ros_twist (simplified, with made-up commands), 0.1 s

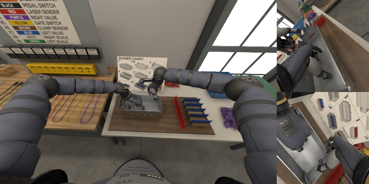R 543 -81 882, -37 -14 -92, 87 30 -40, 33, tips 15 13 110, 15 80 111, 6 43 74, -10 41 66, -21 39 60. L 493 27 816, 1 -1 -100, 1 100 -1, 62, tips 16 6 124, 15 -98 125, 6 -44 73, -10 -41 65, -22 -39 59. Base. Camera 126 3 1394, 68 2 -74, 3 -100 0

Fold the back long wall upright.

right_twist: {linear: {x: 0.038, y: 0.003, z: 0.020}, angular: {x: 0.00, y: 0.00, z: 0.00}}
right_gripper: {position: 0.030}
right_thumb: {thumb_x: 0.000, thumb_y: 0.000, thumb_z: 0.000}
right_index: {index_x: 0.000, index_y: 0.000, index_z: 0.000}
right_middle: {middle_x: 0.000, middle_y: 0.000, middle_z: 0.000}
right_ring: {ring_x: 0.000, ring_y: 0.000, ring_z: 0.000}
right_little: {little_x: 0.000, little_y: 0.000, little_z: 0.000}
left_twist: {linear: {x: -0.003, y: -0.006, z: 0.190}, angular: {x: 0.00, y: 0.00, z: 0.00}}
left_gripper: {position: 0.059}
left_thumb: {thumb_x: 0.000, thumb_y: 0.000, thumb_z: 0.000}
left_index: {index_x: 0.000, index_y: 0.000, index_z: 0.000}
left_middle: {middle_x: 0.000, middle_y: 0.001, middle_z: 0.015}
left_ring: {ring_x: 0.000, ring_y: 0.000, ring_z: 0.000}
left_little: {little_x: 0.007, little_y: 0.000, little_z: 0.009}
cmd_vel: {linear: {x: 0.000, y: 0.000}, angular: {z: 0.00}}
